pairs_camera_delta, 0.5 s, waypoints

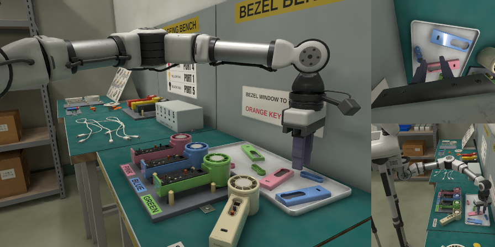R 256 83 554, 3 97 24, -71 19 -68, 32. Base. Camera 290, -4 -97 -26

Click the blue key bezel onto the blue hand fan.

position x=+22 y=+7 z=+5 rotation rx=+0.7 ry=+7.1 rz=+1.4
